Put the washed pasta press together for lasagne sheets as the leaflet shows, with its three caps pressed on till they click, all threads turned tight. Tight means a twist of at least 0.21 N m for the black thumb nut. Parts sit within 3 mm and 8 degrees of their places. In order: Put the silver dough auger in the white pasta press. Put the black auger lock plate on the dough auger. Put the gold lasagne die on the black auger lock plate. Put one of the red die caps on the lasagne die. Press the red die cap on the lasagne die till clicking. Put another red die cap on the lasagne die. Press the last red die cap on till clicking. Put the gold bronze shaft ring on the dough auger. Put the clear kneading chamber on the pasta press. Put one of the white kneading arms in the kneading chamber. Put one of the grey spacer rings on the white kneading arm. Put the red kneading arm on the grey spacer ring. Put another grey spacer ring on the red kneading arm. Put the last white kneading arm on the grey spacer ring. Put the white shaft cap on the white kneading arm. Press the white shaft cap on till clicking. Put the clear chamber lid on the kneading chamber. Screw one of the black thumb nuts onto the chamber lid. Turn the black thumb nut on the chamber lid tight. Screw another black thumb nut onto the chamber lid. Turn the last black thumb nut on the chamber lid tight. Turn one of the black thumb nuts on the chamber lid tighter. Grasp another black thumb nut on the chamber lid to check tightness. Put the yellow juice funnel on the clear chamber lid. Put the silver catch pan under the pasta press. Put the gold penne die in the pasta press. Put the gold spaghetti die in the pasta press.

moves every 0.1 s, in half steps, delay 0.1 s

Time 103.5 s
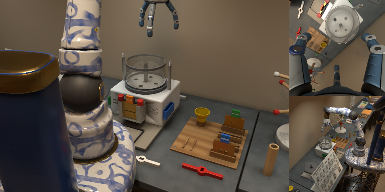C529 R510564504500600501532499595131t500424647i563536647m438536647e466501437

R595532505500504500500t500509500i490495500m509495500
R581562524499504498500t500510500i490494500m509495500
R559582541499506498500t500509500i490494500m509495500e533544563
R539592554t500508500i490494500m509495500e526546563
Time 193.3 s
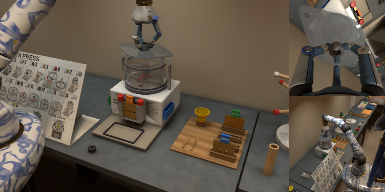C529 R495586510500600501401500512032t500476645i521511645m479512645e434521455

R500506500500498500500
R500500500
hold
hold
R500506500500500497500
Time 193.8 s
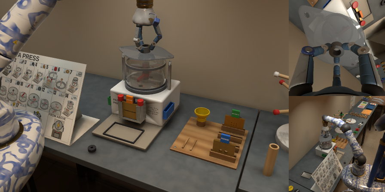C529 R495588510500600501401500510032t500476645i521511645m479512645e435522455

R502516499499500496500
R502524499
R502526499
R500526497
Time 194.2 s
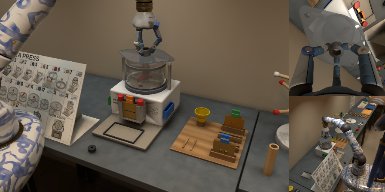C529 R496592510501600500401501510032t500476645i521511645m479512645e435522455

R499522498i474482483m525481483
R500512500
hold
R500498500
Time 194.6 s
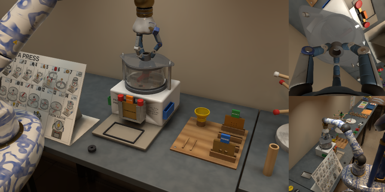C529 R496595509501600500401501510032t500476645i520511645m479511645e435522455

R499498498500502500500
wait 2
R500500500t500518492i480486488m520486488
R500500500500498500500t500506498i493495497m507495497
Rt500499500i501500500m499500500
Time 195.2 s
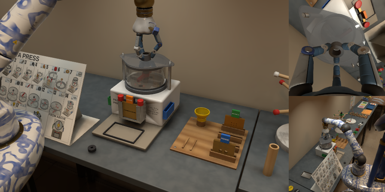C529 R496596509501600500401501511032t500475646i521511645m479511645e435522455

R500498500500500500500t500499500i501501500m499501500
Rt500499500i501501500m499501500
R500498500t500499500i501501500m499501500
R500488500t500495500i506503500m495503500
R497478500t500498500i502501500m498501500
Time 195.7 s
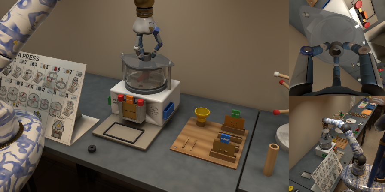C529 R496595509501600500401501510038t500472646i523513646m476513646e435522455

R492466493i501501500m499501500
R485460484
R468472462500502500500i500501500
R451492442m500501501
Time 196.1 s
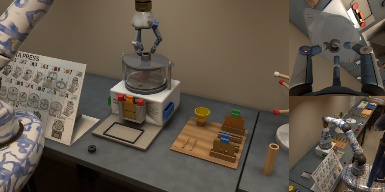C529 R494588507502600500401502510043t500471646i525514646m474514646e431516451

R437514428498504501500i501501501
R435530422
R437540422500504503500t500499501
R440546422500504503500
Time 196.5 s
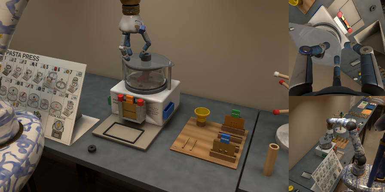C529 R483591494502600500401502513044t500471646i526515647m474515647e422507443

R443554425498504501500
R445558429
R446562430498504501500
R448566432500504503500
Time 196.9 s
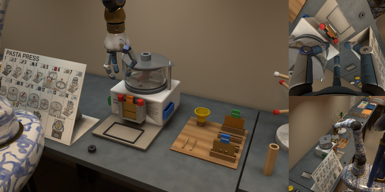C529 R469604476501600500401501515045t500470647i526515647m474515647e411500433

R450572435500504503500
R454574437498504501500
R455576439
R456576443498504501500
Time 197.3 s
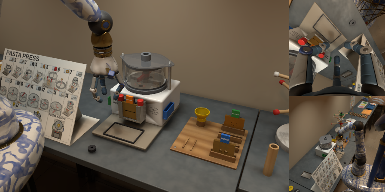C529 R460617464500600500402500518045t500470647i526515647m474515647e410499431

R457580444
R460582448500504500500
R466578456
R472568466500502500500
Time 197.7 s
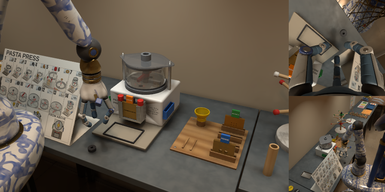C529 R450636451500600500402500521045t500470647i526515647m474515647e418502432

R481550479
R491530489
R496514495
R499504498
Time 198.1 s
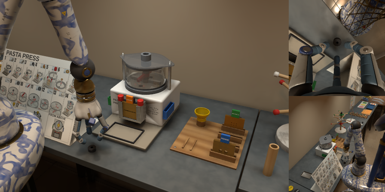C529 R447646447500600500402500521045t500470647i526515647m474515647e424506434

R500500500
hold
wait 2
R500510500
R500522500
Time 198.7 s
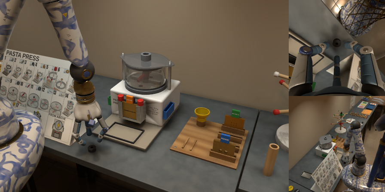C529 R447646447500600500402500521045t500470647i526515647m474515647e425507435

R500538500500502500500
R502548499t500504500i497498500m503498500
R502542499t500506500i492495500m505497500
R500528500t500506500i495497500m505497500
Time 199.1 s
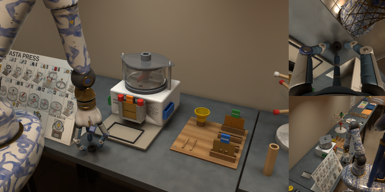C529 R447653447500600500402500522043t500471647i526515647m474515647e431511438

R497514500t500506500i495497500m505497500
Rt500505500i496498500m505497500
Rt500504498i494497498m505497498
Rt500510496i487493494m512493494
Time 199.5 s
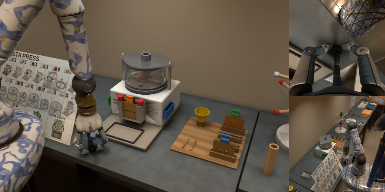C529 R447657447500600500402500522027t500479647i519511647m481511647e434514440

Rt500516492i479488488m520489488
Rt500522489i473484482m527485483
R500494500t500522488m527484482
R500490500i474484482m526484483
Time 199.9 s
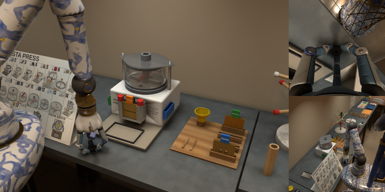C529 R447657447500600500402500522022t500481646i516510646m484510645e434514440

R500486500m524484483
R500486500m524484484
R500492500
hold
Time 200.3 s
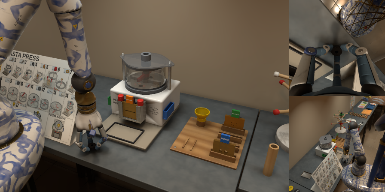C529 R447655447500600500402500522022t500481646i516510646m484510645e432512439

hold
R500490500
R500478500500498500500
R500464500500492500500
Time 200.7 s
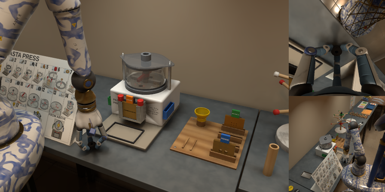C529 R447653447500600500402500522022t500481646i516510646m484510645e430511438

R500456500498488501500
R500462500498490501500
R500474500500494500500
R502488499
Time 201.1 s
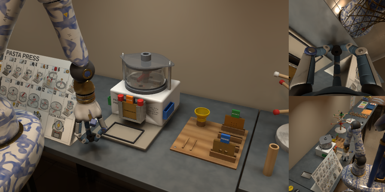C529 R447645447500600500401500515022t500481646i516510646m484510645e424505434

hold
hold
hold
Ri475484482m523483484 B500498500
B500492500
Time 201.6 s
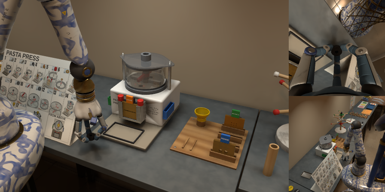C529 R447645447500600500401500515022t500481646i516510646m484510645e424505433

B501484500
B502475500
B503467500
B503459500
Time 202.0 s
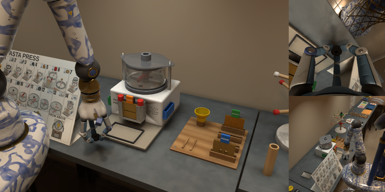C529 R454645446500600500401500515022t500481646i516509646m483509645e433505431

B503454500
B503450500
Ri475483482m524484484 B503447500
B503445500
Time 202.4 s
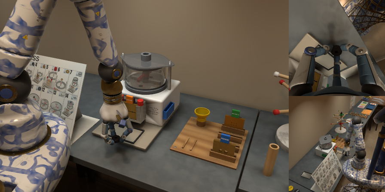C529 R471645442500600500401500515022t500481646i516509646m483509645e448505429

B504444500
B504446500
R498498501 B504448500
B503452500
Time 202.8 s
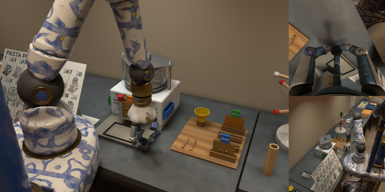C529 R494645438500600500401500515022t500481646i516509646m483509645e470505425

B502458500
B502465500
B502472500
B502481500
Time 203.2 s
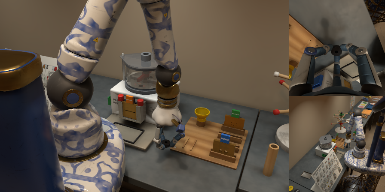C529 R512645435500600500401500515022t500481646i516509646m483509645e488505421

B501490500
hold
hold
hold
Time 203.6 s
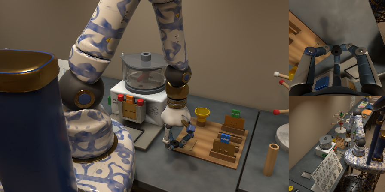C529 R517645434500600500401500515022t500481646i516509646m483509645e493505421

R500500500
hold
Ri476482482m523483484
hold
hold
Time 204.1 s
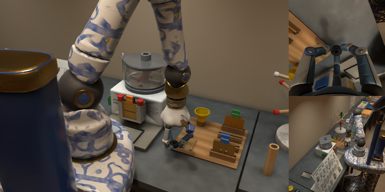C529 R517645434500600500401500515022t500480646i516509646m483509645e493505421

R499490506
R501480514
R502462529
R502448542
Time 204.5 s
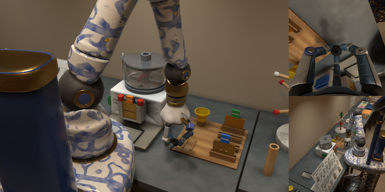C529 R517642436500600500401500515022t500480646i516509646m483509645e489503420

R501436554500496500500
R503430563500490500500
R502424569500478500500
R502424572500468500500
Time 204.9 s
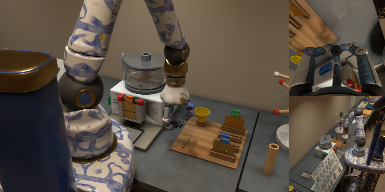C529 R517630446500600500401500512022t500480646i516509646m483509645e481499419

R502424572500464500500
R502424574500464500500
R503426576500464500500t500523487i475482482m523482484
R503428579501464502500
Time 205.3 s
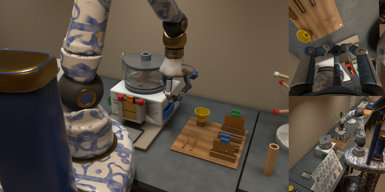C529 R518614462501600499401501488022t500480646i516509646m483509645e474497419

R501430580501464502500
R499434581500464500500
R500436586500464500500
R502442584500466500500
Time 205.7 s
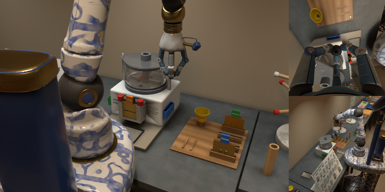C529 R518597481501600499409501459022t500480646i516509645m483509645e475498423

R500456573500474500500
R499470561500482500500
R499488544500490500500
R499502528
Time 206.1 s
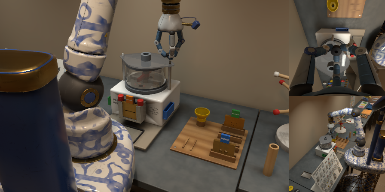C529 R518589494501600499417500444022t500480646i516509645m483509645e478500428

R500506513
hold
R500500500502500499500
hold
